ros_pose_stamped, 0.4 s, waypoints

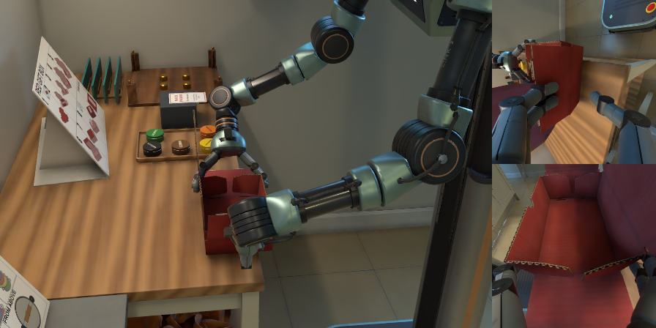R 467 -93 36, -1 78 -63, 100 1 0, 126, tips 0 -82 140, 12 90 136, -12 86 138. L 466 192 90, 1 -73 -69, -1 69 -73, 45, tips 0 32 145, 12 -31 147, -12 -30 147. Base. Camera 554 1179 834, -8 -86 -50, -100 10 0
right_pose: {position: {x: 0.4670, y: -0.0926, z: 0.0359}, orientation: {x: -0.633, y: -0.642, z: -0.304, w: 0.308}}
right_gripper: {position: 0.1261}
right_thumb: {thumb_x: 0.0000, thumb_y: -0.0819, thumb_z: 0.1398}
right_index: {index_x: 0.0115, index_y: 0.0902, index_z: 0.1355}
right_middle: {middle_x: -0.0115, middle_y: 0.0863, middle_z: 0.1381}
left_pose: {position: {x: 0.4660, y: 0.1922, z: 0.0896}, orientation: {x: -0.005, y: 0.919, z: -0.395, w: 0.001}}
left_gripper: {position: 0.0450}
left_thumb: {thumb_x: 0.0000, thumb_y: 0.0317, thumb_z: 0.1454}
left_index: {index_x: 0.0115, index_y: -0.0305, index_z: 0.1471}
left_middle: {middle_x: -0.0115, middle_y: -0.0304, middle_z: 0.1468}
base: {forward: 0.0000, left: 0.0000, turn_left: 0.000}

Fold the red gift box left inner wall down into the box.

right_pose: {position: {x: 0.4670, y: -0.0925, z: 0.0359}, orientation: {x: -0.633, y: -0.642, z: -0.304, w: 0.308}}
right_thumb: {thumb_x: 0.0000, thumb_y: -0.0814, thumb_z: 0.1400}
right_index: {index_x: 0.0115, index_y: 0.0896, index_z: 0.1358}
right_middle: {middle_x: -0.0115, middle_y: 0.0853, middle_z: 0.1381}
left_pose: {position: {x: 0.4662, y: 0.1515, z: 0.0935}, orientation: {x: -0.005, y: 0.909, z: -0.418, w: 0.002}}
left_gripper: {position: 0.0452}
left_thumb: {thumb_x: 0.0000, thumb_y: 0.0317, thumb_z: 0.1453}
left_index: {index_x: 0.0115, index_y: -0.0303, index_z: 0.1460}
left_middle: {middle_x: -0.0115, middle_y: -0.0312, middle_z: 0.1464}
base: {forward: 0.0000, left: -0.0002, turn_left: 0.000}
